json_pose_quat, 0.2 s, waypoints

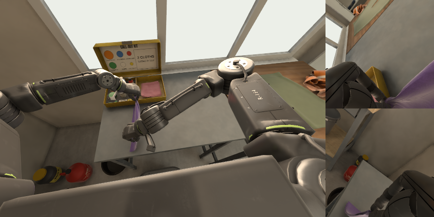R 291 91 120, 1 1 -100, 17 98 1, 0, tips 13 32 105, 16 43 106, 6 38 54, -8 35 48, -18 34 44. L 523 79 117, 12 2 -99, -13 99 0, 0, tips 13 -30 106, 14 -42 105, 6 -37 56, -9 -35 49, -18 -34 45. Base. Head -9 56. Camera 125 -10 594, 55 -8 -83, -15 -99 0
{"right": {"position": [0.291, 0.091, 0.120], "rotation": [0.003, 0.087, 0.996, 0.005], "gripper": 0.000, "thumb": [0.013, 0.032, 0.105], "index": [0.016, 0.043, 0.106], "middle": [0.006, 0.038, 0.054], "ring": [-0.008, 0.035, 0.048], "little": [-0.018, 0.034, 0.044]}, "left": {"position": [0.523, 0.079, 0.117], "rotation": [0.059, -0.063, 0.996, 0.004], "gripper": 0.000, "thumb": [0.013, -0.030, 0.106], "index": [0.014, -0.042, 0.105], "middle": [0.006, -0.037, 0.056], "ring": [-0.009, -0.035, 0.049], "little": [-0.018, -0.034, 0.045]}, "base": [0.000, 0.000, 0.000], "head": [-0.149, 0.981]}

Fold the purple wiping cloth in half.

{"right": {"position": [0.287, 0.032, 0.087], "rotation": [0.001, 0.086, 0.996, 0.002], "thumb": [0.014, 0.043, 0.102], "index": [0.016, 0.033, 0.102], "middle": [0.006, 0.037, 0.054], "ring": [-0.009, 0.035, 0.049]}, "left": {"position": [0.519, 0.021, 0.086], "rotation": [0.061, -0.064, 0.996, 0.002], "thumb": [0.014, -0.042, 0.102], "index": [0.016, -0.033, 0.102], "ring": [-0.009, -0.035, 0.050]}}
